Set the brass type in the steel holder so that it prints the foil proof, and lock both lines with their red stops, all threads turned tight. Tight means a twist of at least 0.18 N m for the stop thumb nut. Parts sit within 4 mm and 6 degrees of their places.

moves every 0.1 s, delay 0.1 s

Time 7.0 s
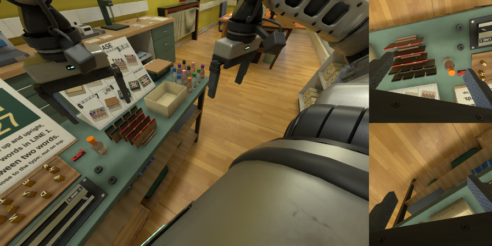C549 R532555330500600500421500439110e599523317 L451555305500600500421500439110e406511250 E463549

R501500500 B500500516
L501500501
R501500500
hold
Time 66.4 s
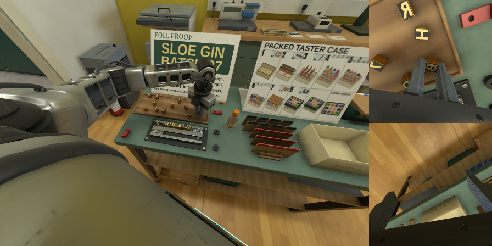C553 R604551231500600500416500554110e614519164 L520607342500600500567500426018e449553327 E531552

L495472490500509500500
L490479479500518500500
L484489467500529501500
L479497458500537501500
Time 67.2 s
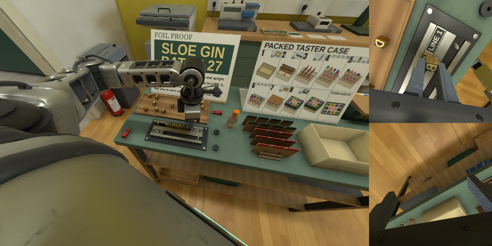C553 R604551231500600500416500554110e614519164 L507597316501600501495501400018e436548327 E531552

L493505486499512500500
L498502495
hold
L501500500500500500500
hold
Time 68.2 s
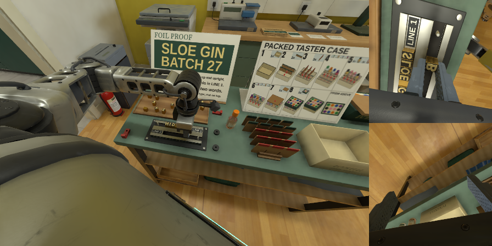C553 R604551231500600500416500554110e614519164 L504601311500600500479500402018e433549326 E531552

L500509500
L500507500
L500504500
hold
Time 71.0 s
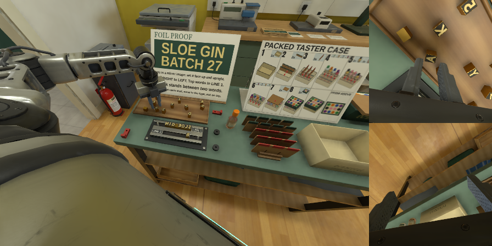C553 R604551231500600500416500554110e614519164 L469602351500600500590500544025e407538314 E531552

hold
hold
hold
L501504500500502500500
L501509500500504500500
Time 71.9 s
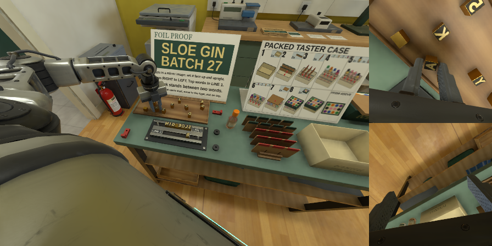C553 R604551231500600500416500554110e614519164 L469608351500600500591500541025e408540314 E531552

hold
hold
L499500500500500500490
hold
hold
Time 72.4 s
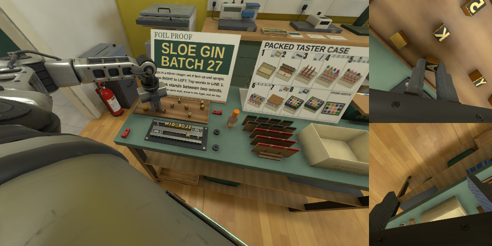C553 R604551231500600500416500554110e614519164 L469608351500600500591500541017e408540314 E531552

hold
L500492500
L500478500
L504472496500507500500
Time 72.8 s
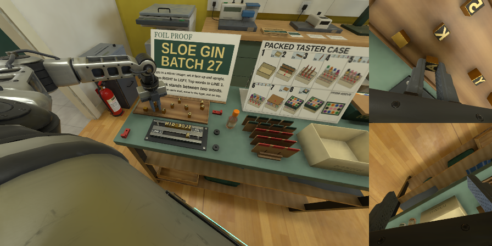C553 R604551231500600500416500554110e614519164 L469605350500600500591500541018e408540314 E531552

L510478489500519500500
L517486480500533500500
L524492472500547500500
L528497467500555500500
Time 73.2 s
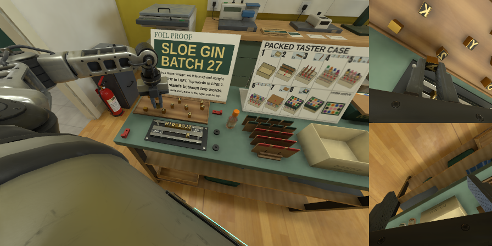C553 R604551231500600500416500554110e614519164 L474597344500600500600500505018e408538315 E531552

L529499465500557500500
L529500465500557500500
L529500466500557500500
L529500466499558500500e524508513
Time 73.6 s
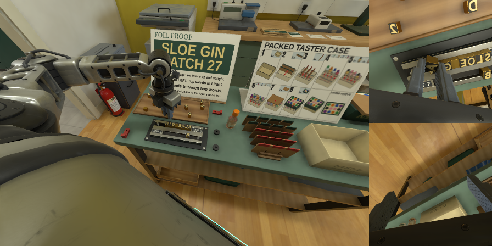C553 R604551231500600500416500554110e614519164 L487596328500600501568500426018e414542319 E531552

L529501466499558500500e528507514
L526503469500551500500
L520505476500539500500
L512504486500524500500
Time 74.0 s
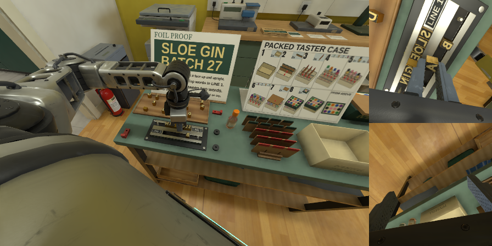C553 R604551231500600500416500554110e614519164 L498597314500600500493500400018e425545324 E531552

L505502494499510500500
hold
L500500500500500499500
hold
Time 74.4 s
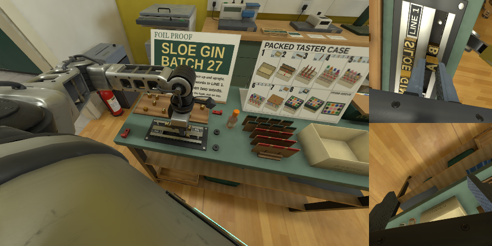C553 R604551231500600500416500554110e614519164 L500598312500600500479500402018e430547325 E532552

hold
L500506500
L499512500
L499513500
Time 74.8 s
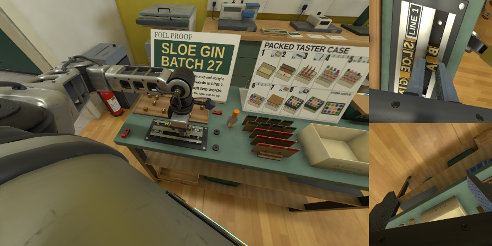C553 R604551231500600500416500554110e614519164 L500600312500600500479500402018e429547325 E531552

L500511500
L501509500
L502507500
L501504500
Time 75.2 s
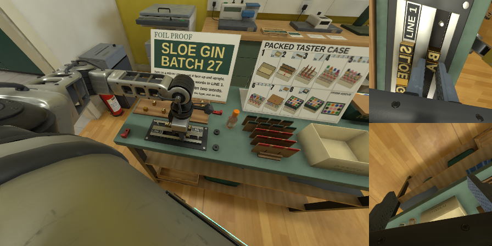C553 R604551231500600500416500554110e614519164 L500604312500600500479500402018e429549324 E531552

hold
hold
L500500500500500500510
L500500500500500500507
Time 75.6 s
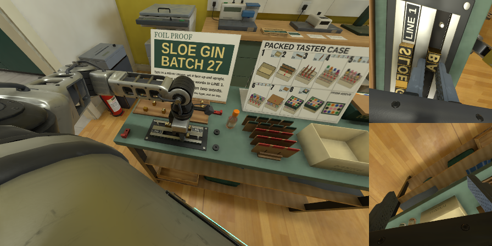C553 R604551231500600500416500554110e614519164 L500605312501600500479500402020e429550324 E531552

L500499500
L500491500
L500483501500498500500
L500484506500489500500
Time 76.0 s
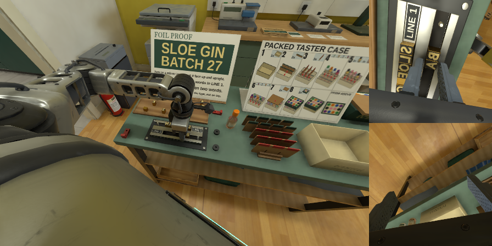C553 R604551231500600500416500554110e614519164 L500602312501600500479500402025e429549324 E531552

L499490513500477500500
L498494522500462501500
L498495529500451500500
L498497531500447500500
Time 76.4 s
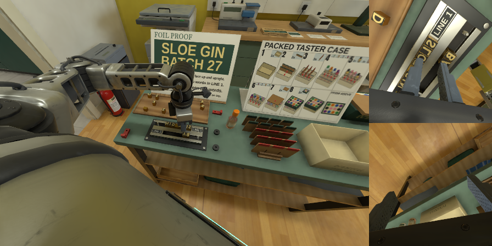C553 R604551231500600500416500554110e614519164 L500598319500600500523500403025e428548325 E532552

L497499531499446500500e498497500
L497500531500446500500
L498500531501446500500
L498500530500446500500
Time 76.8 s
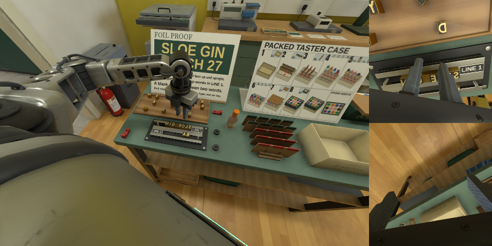C553 R604551231500600500416500554110e614519164 L499597333500600500587500451025e427547324 E531552

L498500531500446500500
L498500531500446500500
L498500531500446500500
L497500531500446500500
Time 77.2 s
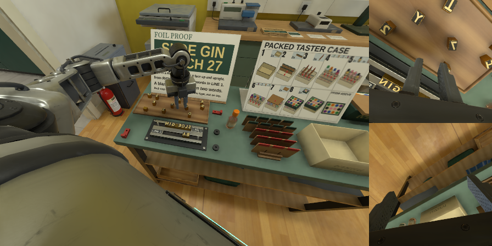C553 R604551231500600500416500554110e614519164 L499597346501600499595500531025e429548325 E531552

L497501531501446501500
L498503531501446501500
L498506530500448500500
L499508524500457499500
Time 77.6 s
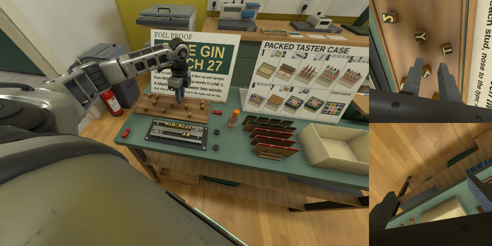C553 R604551231500600500416500554110e614519164 L498598360500600500542500591025e434549326 E531552

L499509517501470500500
L499506509501484500500
hold
hold
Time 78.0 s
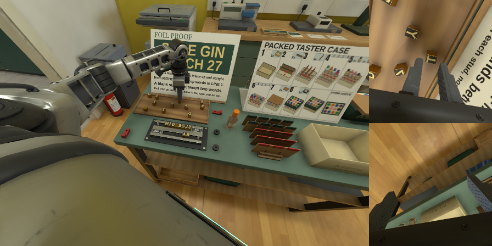C553 R604551231500600500416500554110e614519164 L497602367500600500504500600025e437551326 E531552

hold
L500505500500500500500
L500510500
L500514499
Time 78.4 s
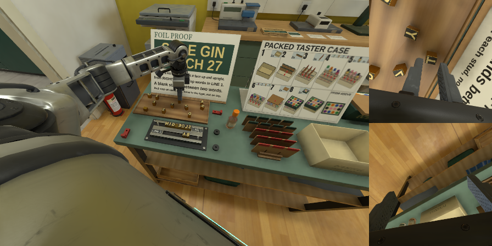C553 R604551231500600500416500554110e614519164 L497603367500600500504500600025e437551326 E531552

L500516499
L500510500
hold
L500500500
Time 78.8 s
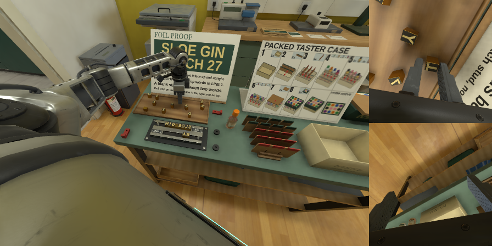C553 R604551231500600500416500554110e614519164 L497608366501600500504500600025e438553325 E531552

hold
L500500500500500500490
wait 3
L500498500
L500485500
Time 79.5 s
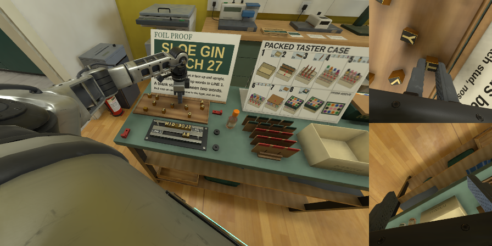C553 R604551231500600500416500554110e614519164 L498608366501600500504500600017e438553325 E531552

L500473499500501500500
L500476494500511500500
L500485487500524500500
L500490479500538500500
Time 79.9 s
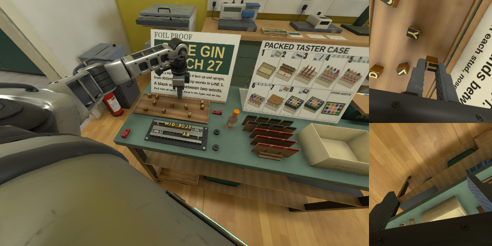C553 R604551231500600500416500554110e614519164 L497600365501600500511500599018e437551326 E531552

L501492472500549500500
L501496469500553501500
L500499469500554501500
L500500470500554500500e488494497
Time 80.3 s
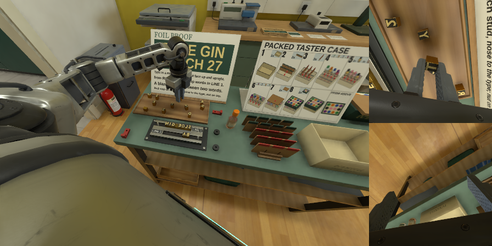C553 R604551231500600500416500554110e614519164 L497596354500600500572500570018e431549325 E531552

L500500470499554500500e489495497
L500500469499554500500e492495498
L500500469500554500500
L501499470500554500500
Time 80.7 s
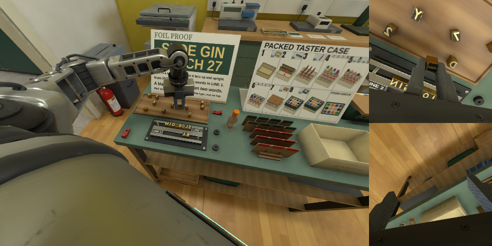C553 R604551231500600500416500554110e614519164 L497597340500600500600500494018e427547324 E531552

L500500470500554500500
L500501470500554500500
L500501469499554500500
L501501469499554500500
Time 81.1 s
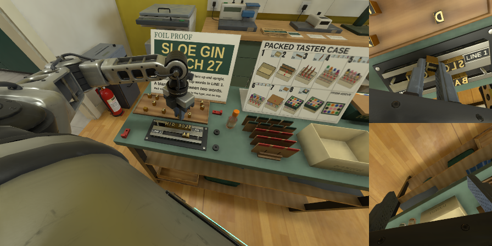C553 R604551231500600500416500554110e614519164 L497596327500600501563500423018e425546323 E531552

L501503471500552500500
L500504476500543500500
L500504483500531500500
L500502491500516500500
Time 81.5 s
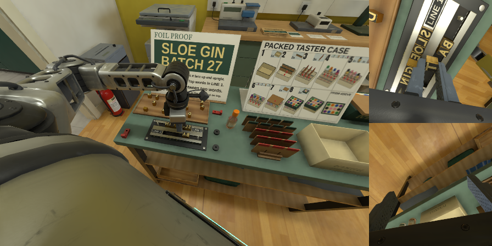C553 R604551231500600500416500554110e614519164 L497598315500600500493500400018e425547323 E531552

hold
hold
L500500501499500500500
hold
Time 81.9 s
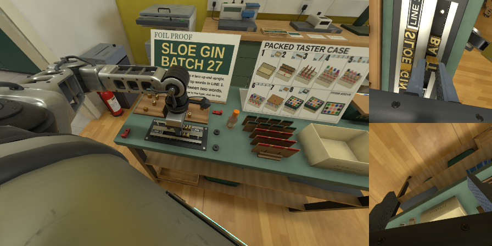C553 R604551231500600500416500554110e614519164 L497598312500600500479500402018e425547323 E531552

hold
L500505500
L500511500
L500513500
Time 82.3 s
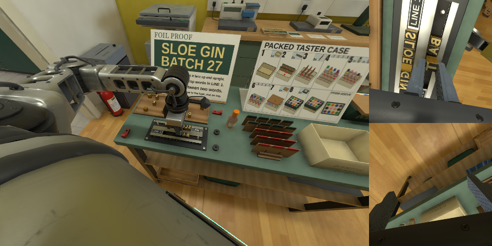C553 R604551231500600500416500554110e614519164 L497599312500600499479500402018e425547323 E531552

L501511500
L501509500
L501507499
L501504500
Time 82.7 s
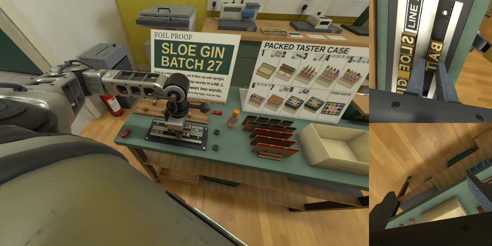C553 R604551231500600500416500554110e614519164 L497604312500600499479500402018e425549323 E531552

hold
hold
L500500500501500500507
hold
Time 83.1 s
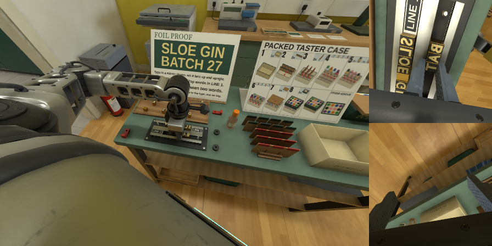C553 R604551231500600500416500554110e614519164 L497605312500600500479500402018e426550323 E531552

hold
hold
L500498500
L500490500
L499483501500501500500
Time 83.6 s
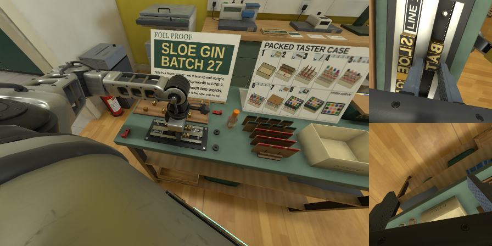C553 R604551231500600500416500554110e614519164 L497604312500600500479500402025e426550323 E531552

L493484510500507500500
L486489522500515500500
L477494535500524500500
L471496545500531500500
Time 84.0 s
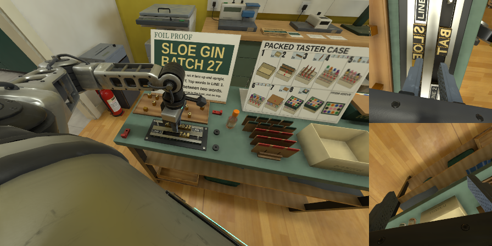C553 R604551232500600500416500554110e614519164 L493598319500600500463500407025e422545322 E531552

L468498549500534500500
L468499549500535500500
L468500549500535500500
L468500549500535500500
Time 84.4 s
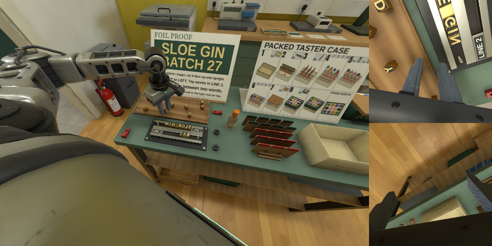C553 R604551231500600500416500554110e614519164 L479597341501600500423500437025e412539318 E531552

L468500549501535500500
L468500549501536500500
L468502549501536501500e506498505
L470505547501534501500e509498507
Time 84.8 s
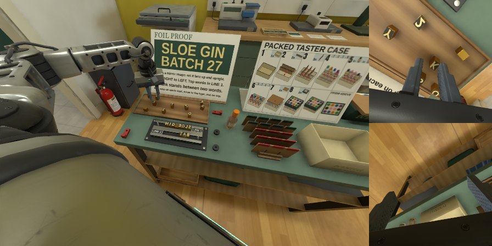C553 R604551231500600500416500554110e614519164 L466598363501600499401501485025e410537317 E531552

L476509538501528500500
L483511527501520500500
L491508514501511501500
hold
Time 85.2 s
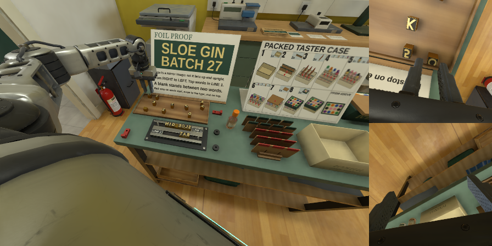C553 R604551231500600500416500554110e614519164 L456601378501600500402501521025e414538319 E531552

hold
L500500500
L500501500
L500505500
L500510500
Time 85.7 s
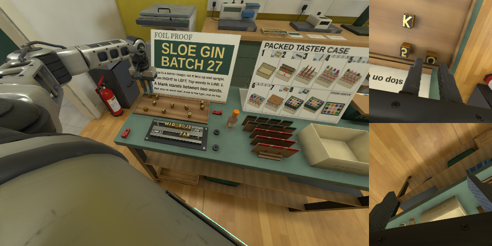C553 R604551231500600500416500554110e614519164 L456602378500600500403500523025e414538320 E531552

L500515500
L500516500
L500510500
L501503500
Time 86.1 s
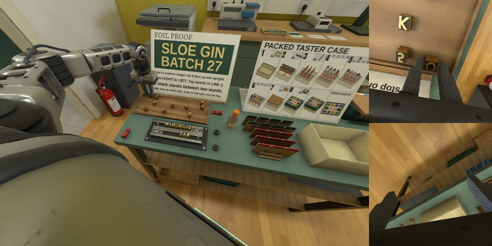C553 R604551231500600500416500554110e614519164 L456607378500600500403500522025e415540320 E531552

hold
hold
L500500500500500500490
hold
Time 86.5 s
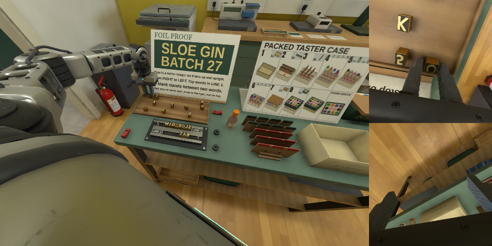C553 R604551231500600500416500554110e614519164 L456608378500600500403500523025e415540320 E531552

hold
hold
L500497500
L500485500
L501472499500499500500
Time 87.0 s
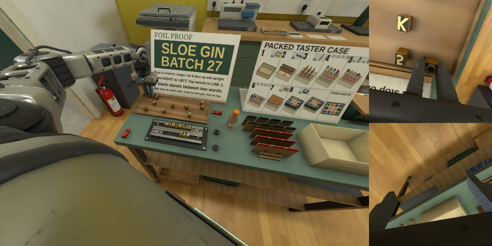C553 R604551231500600500416500554110e614519164 L456608378500600500403500523018e415540320 E531552

L506474490499493500500
L512483479499485500500
L520490466500476500500
L526494456500469500500
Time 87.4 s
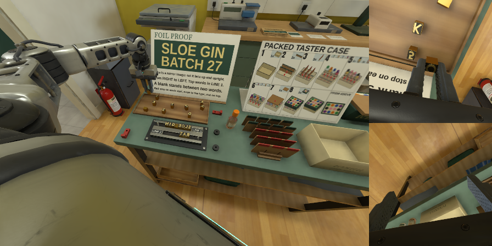C553 R604551232500600500416500554110e614519164 L459598374500600500401500511018e413537319 E531552

L529497451499466500500
L530499451499465500500
L529500451500465500500
L529500451500465499500
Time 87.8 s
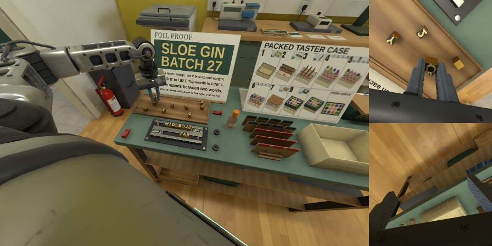C553 R604551232500600500416500554110e614519164 L471596353500600500407500463018e409536316 E531552

L530500451499465499500
L530501452499465500500
L530502452499465500500
L529503453499466499500e522510512
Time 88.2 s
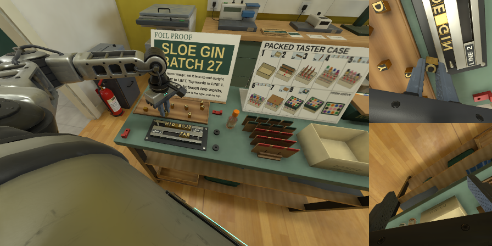C553 R604551232500600500416500554110e614519164 L483596331500600500439500421018e412539318 E532552

L523504461499472500500
L516504473500480500500
L508504486500489500500
hold
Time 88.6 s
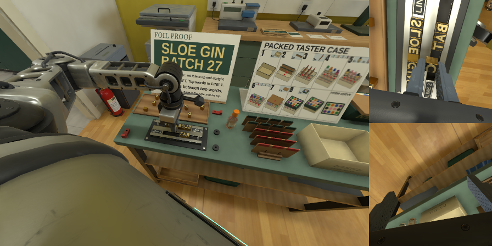C553 R604551232500600500416500554110e614519164 L493598314500600500476500403018e421544322 E531552

L500500500
L500500500
L500501500
L500506500
L500511500
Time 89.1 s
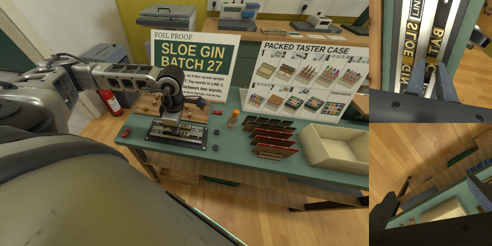C553 R604551231500600500416500554110e614519164 L493598313500600500479500402018e422545322 E531552

L501513499
L501511499
L501509500
L501507500
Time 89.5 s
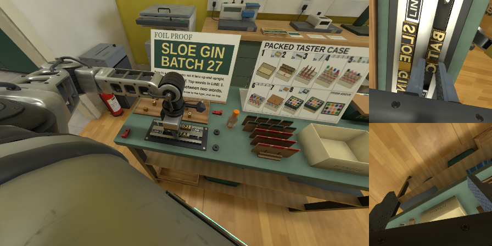C553 R604551231500600500416500554110e614519164 L494603313500600500479500402018e422547322 E531552

L501504500
hold
hold
L500500500500500500507
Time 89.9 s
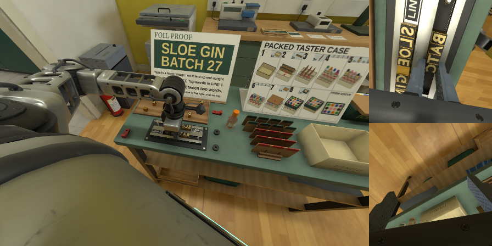C553 R604551231500600500416500554110e614519164 L494606313500600500479500402018e422548322 E531552

hold
hold
hold
L500498500
L500490500
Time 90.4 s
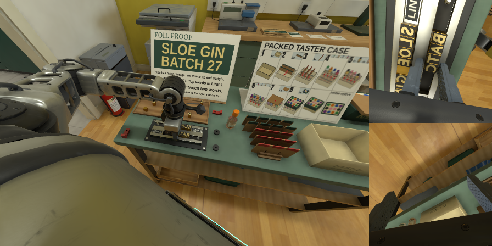C553 R604551231500600500416500554110e614519164 L494606313500600500479500402025e422548322 E531552

L501482502500499500500
L507482510500492500500
L515487520500484500500
L524493532500474500500
